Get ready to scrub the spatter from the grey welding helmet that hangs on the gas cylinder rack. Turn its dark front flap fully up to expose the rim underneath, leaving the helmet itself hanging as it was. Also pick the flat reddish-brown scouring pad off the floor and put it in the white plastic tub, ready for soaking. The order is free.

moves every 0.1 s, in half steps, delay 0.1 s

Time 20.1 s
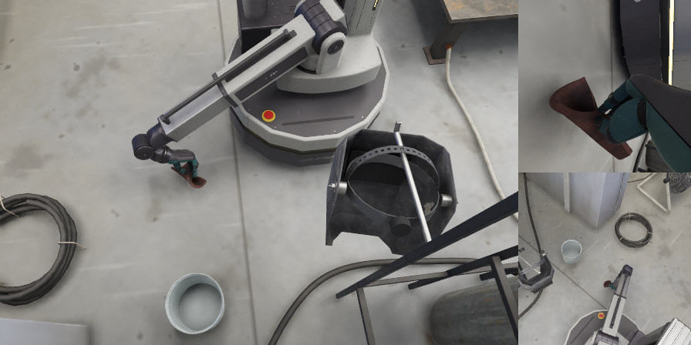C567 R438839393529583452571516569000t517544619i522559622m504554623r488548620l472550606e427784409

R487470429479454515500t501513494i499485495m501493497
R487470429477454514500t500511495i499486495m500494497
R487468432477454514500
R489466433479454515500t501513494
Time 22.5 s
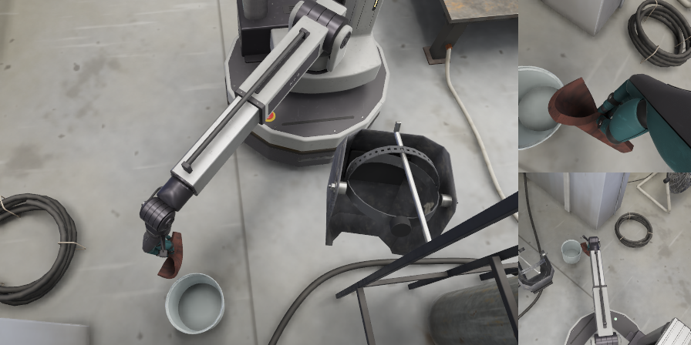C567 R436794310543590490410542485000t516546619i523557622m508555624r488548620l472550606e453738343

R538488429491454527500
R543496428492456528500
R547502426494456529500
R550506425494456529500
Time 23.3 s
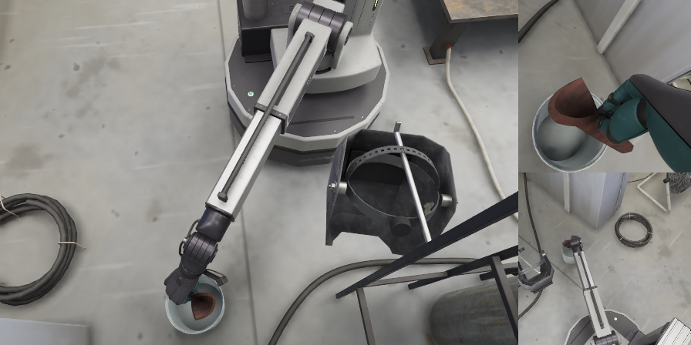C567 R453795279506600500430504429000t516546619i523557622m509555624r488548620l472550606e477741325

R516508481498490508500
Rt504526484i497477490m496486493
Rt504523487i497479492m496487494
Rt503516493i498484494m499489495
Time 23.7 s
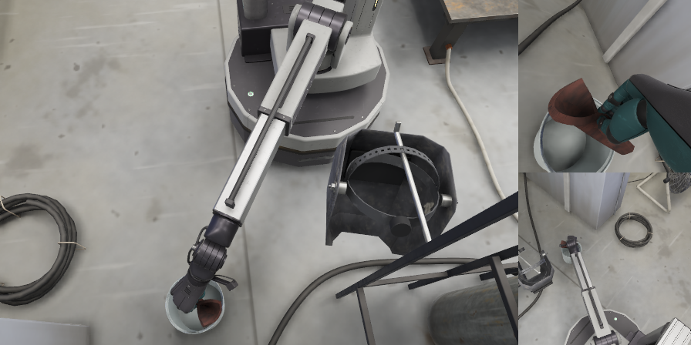C567 R456796276500600500435500424000t514546619i522558622m503554624r488548620l472550606e482744322

Rt503511496i499486495m503493497
hold
hold
Rt502514494
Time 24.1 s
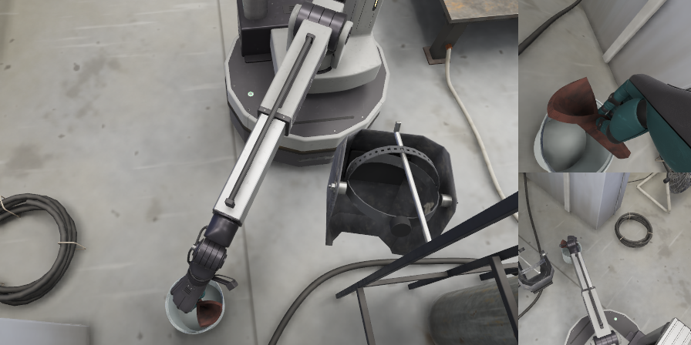C567 R456796276500600500435500424000t515543621i521557622m504553624r488548620l472550606e482745322

hold
Rt502515493
R497508501
R495522501
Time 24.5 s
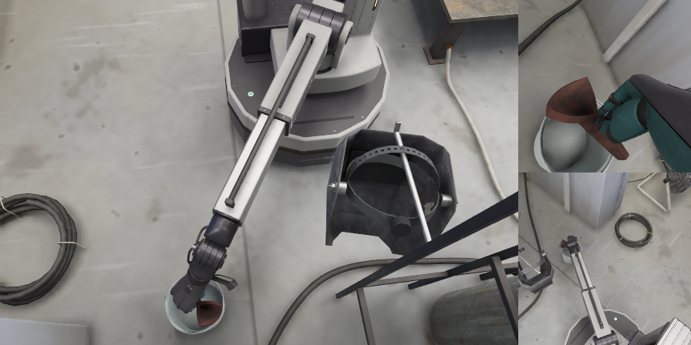C567 R456797276500600500435500424000t515543621i521557622m505553624r488548620l472550606e482745322

R492538502
R491552504
R491558504
R492560502
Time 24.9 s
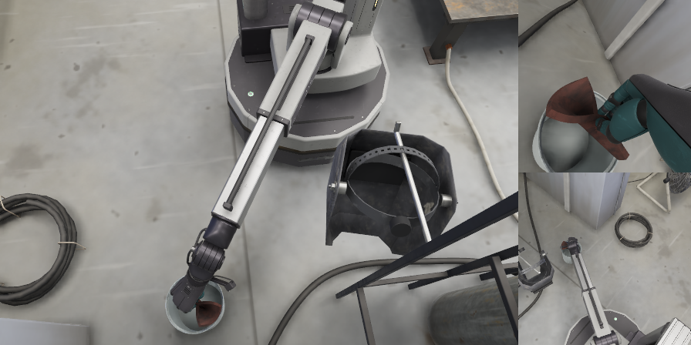C567 R454805276501600500435500424000t515543621i521557622m505553624r488548620l472550606e480751322

R496560500
R502560497
R505560496
R507560497
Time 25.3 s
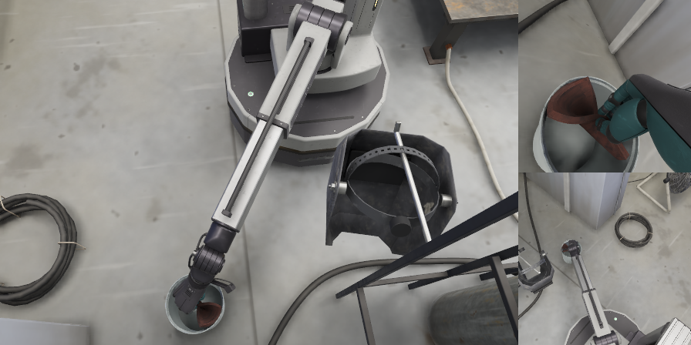C567 R453818276501600500435500424000t515543621i521557622m505553624r488548620l472550606e479762322

R505560496
R502560497
R499560497
R500560500
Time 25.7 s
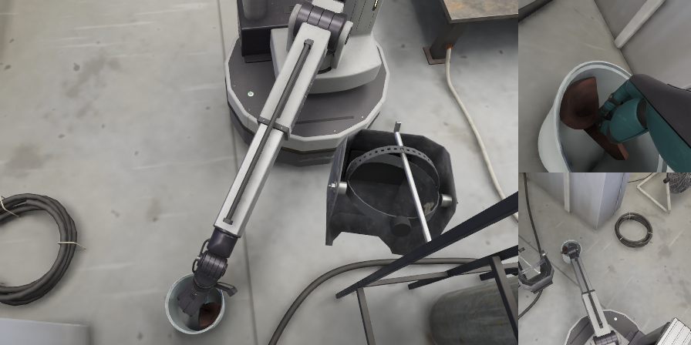C567 R454831275501600500435500424000t515543621i521557622m505553624r488548620l472550606e480773321

R500552500
R500538500
R500522500
R500508500
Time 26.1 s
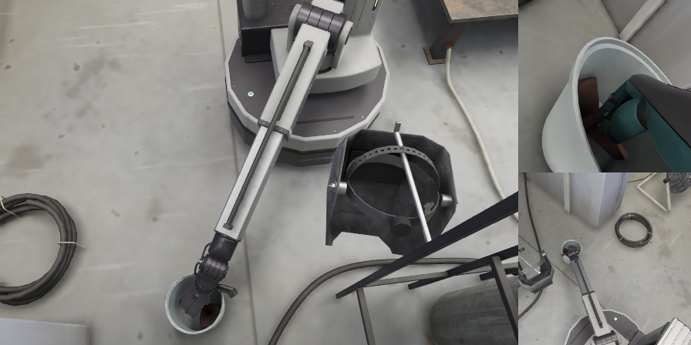C567 R454841275501600500435500424000t515543621i521557622m505553624r488548620l472550606e480783320

R500502500
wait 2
Rt502509496i500492497m500498498r499505502l498504501
Rt500484504i501515502m499521503r498523505l494521502
Rt499455503i501536500m499543501r497545503l497543496
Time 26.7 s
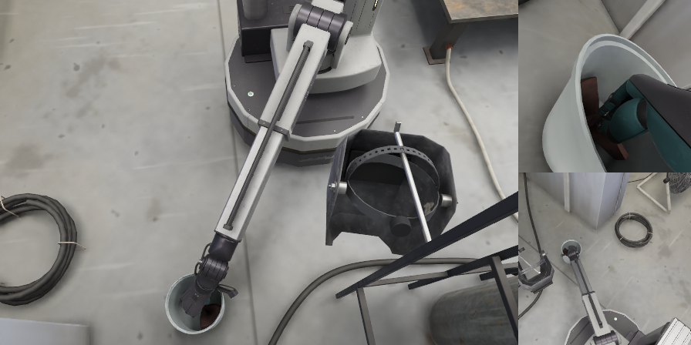C567 R454841275501600500435500424000t515543621i521557622m504554624r487549620l472551606e480784320

Rt500448500i500544496m500545498r500547498l501546490
Rt501455493i499537492l504530490
Rt501473492i499520494m500516496r503514496
Rt501493497i500505498m500507498r502509497l502505497
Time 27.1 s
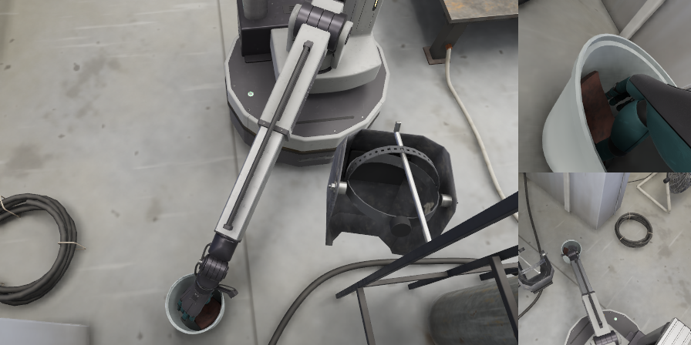C567 R454841275501600500435500424093t515492622i521601619m504600624r486598621l470599600e480784320

Rt500503501i500499501
Rt501505502
Rt499503502r500502499
Rt499501501i500499500
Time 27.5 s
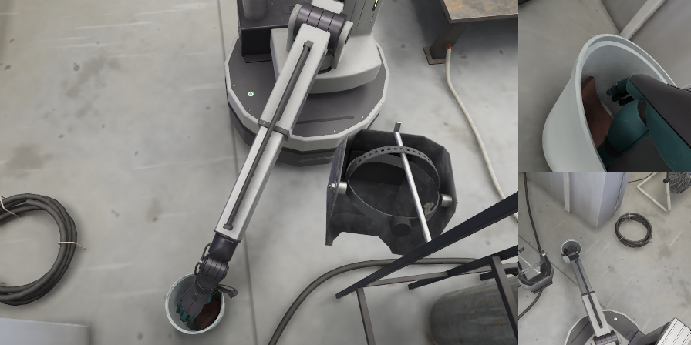C567 R454841275501600500435500424093t516486620i521607618m504607622r488607619l472604597e480784320

Rt499501500
hold
hold
hold
R500484500
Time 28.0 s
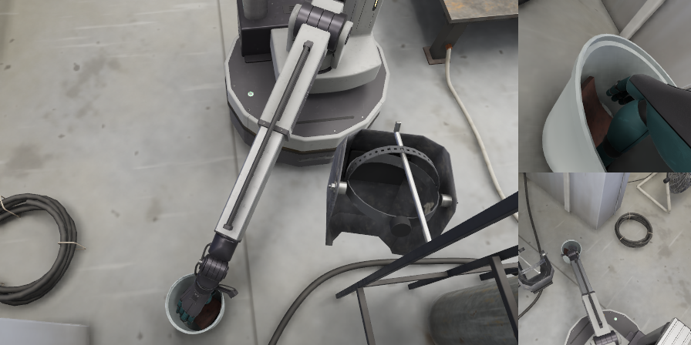C567 R454841275501600500435500424093t515488621i521606618m504607622r488608618l472604597e480784320

R500464500
R500440500
R498422499
R500414500
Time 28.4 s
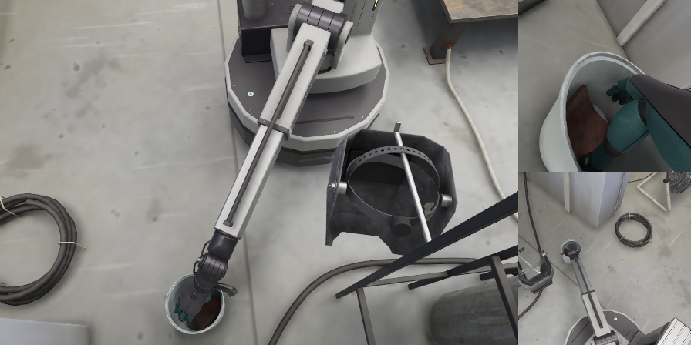C567 R454832275500600500435500424093t515488621i521606618m504607622r488608618l472604597e480778321

R500412500
R500412500
R500414500499498502500
R504416509494498506500
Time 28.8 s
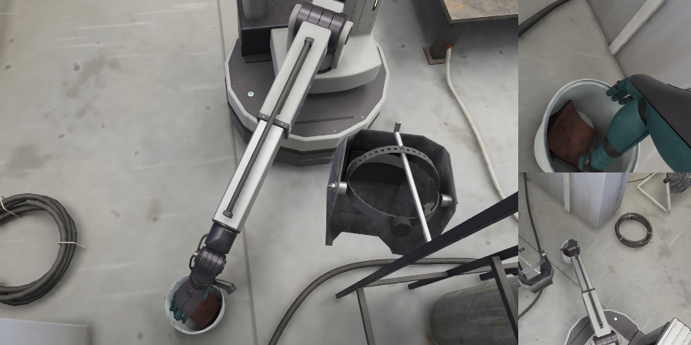C567 R454814275500600500435500424093t515488621i521606618m504607622r488608618l472604597e480762321

R511418521489500510500
R518432532482500515500
R522446541477500519500
R523454547473500521500
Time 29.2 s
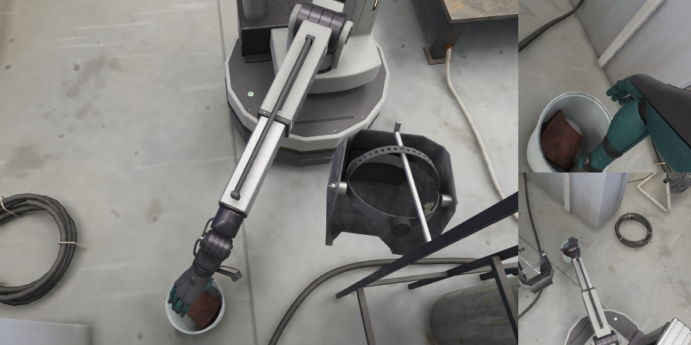C567 R456798280492599490436487424093t515488621i521606618m504607622r488608618l472604597e485749329

R523458544473500521500
R521468536478500517500
R515478525486500512500
R509490512493500508500
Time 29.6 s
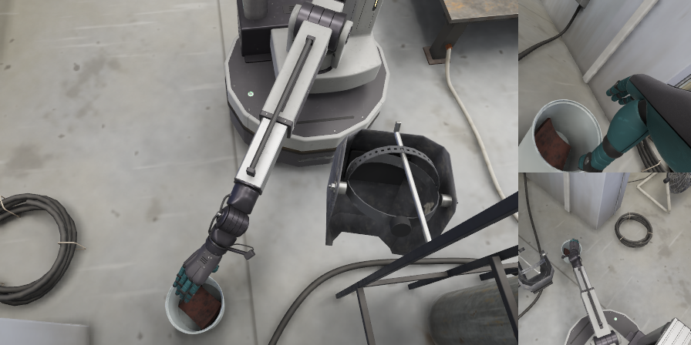C567 R460789288478594473439465428093t515488621i521606618m504607622r488608618l472604597e495749345

R502496504
hold
hold
R500502500
Rt517511503i501506497m500503499
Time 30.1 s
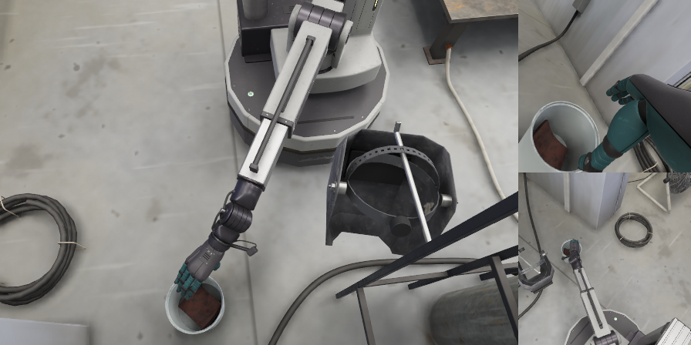C567 R461788289476593471440463429093t515488621i521606618m504607622r488608618l472604597e497749348

Rt546536499i502515492m500515496r499507497l499501499
Rt558565483i504524485m500524491r498516492l496506495
Rt539585462i505527478m500533481r496525483l492510492
Rt496584454m501523485r496524480l490513487
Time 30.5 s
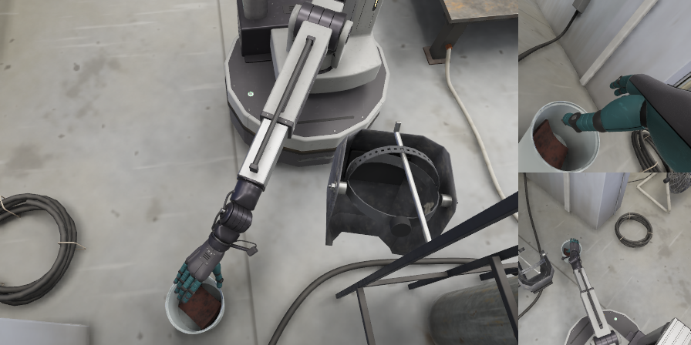C567 R461788289476593472440463429077t571534614i524626606m504626616r486620613l469608594e497749348

Rm501513490r497515486l493510489
Rt480524486m500508492r499507492
Rt490506498i500501499m500506494l499502497
R502498501497498501500t495502501r500502497
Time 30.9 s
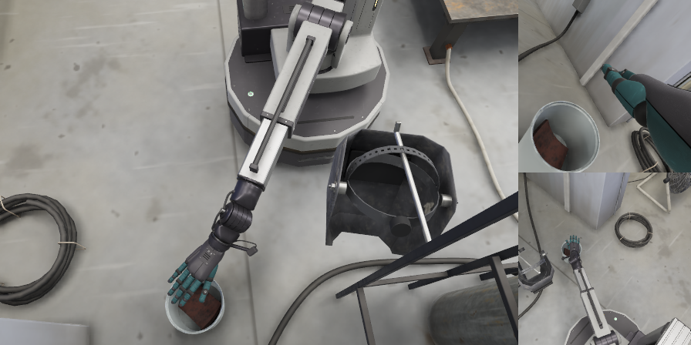C567 R461788289476593472440463429026t559602575i527639593m504647600r483639595l461620582e497749348

R509490508490492501500
R516482516481486505500
R525476524472480509500t500501499
R533474527465476512500t501500499
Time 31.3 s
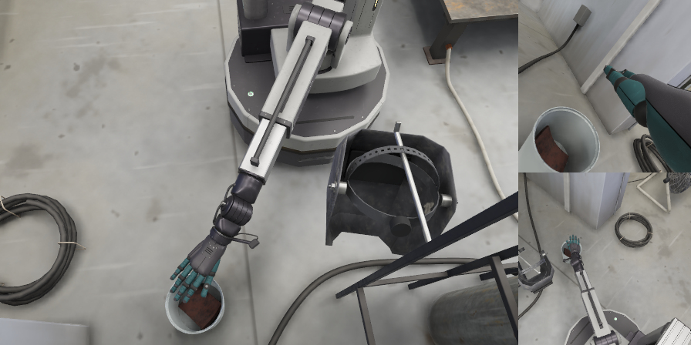C567 R463785291476589461446454429026t555603576i527640592m504650597r483641593l461620582e497750353

R536474529462476512500t501500499
R538474530460476513500
R542476527459478515500t499500500
R545478527457482516500
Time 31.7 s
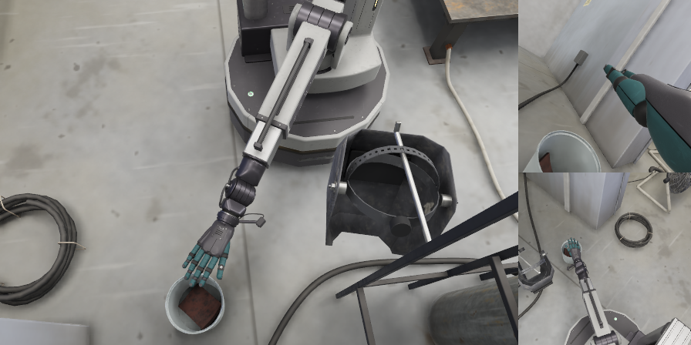C567 R471779296477572434464431437026t556604575i527640592m504650597r483641593l461620582e500756368

R546478525457484516500
R546478525455486517500
R548480524455488517500
R549482523455490517500
